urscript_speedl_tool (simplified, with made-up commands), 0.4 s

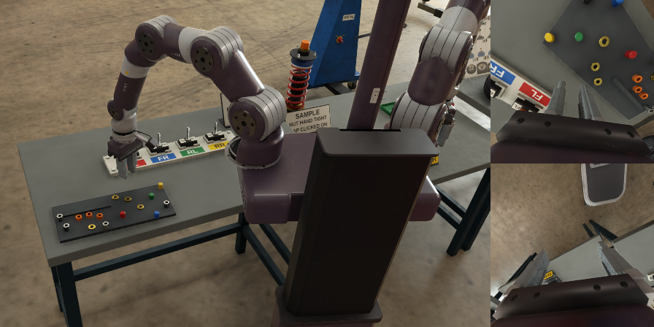R 606 784 1208, 0 100 0, -99 0 -12, 94. L -266 941 1161, 1 100 0, -54 1 -84, 27. Base. Camera 1013, 6 60 80, 100 -9 0

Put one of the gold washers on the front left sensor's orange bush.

right: speedl(in_tool([0.000, 0.000, 0.000, 0.00, 0.00, 0.00]), a=5)
right: rq_move(0)
left: speedl(in_tool([0.086, 0.095, 0.052, -0.02, -0.01, 0.00]), a=5)
left: rq_move(181)
set_base([0.000, 0.000, 0.000])
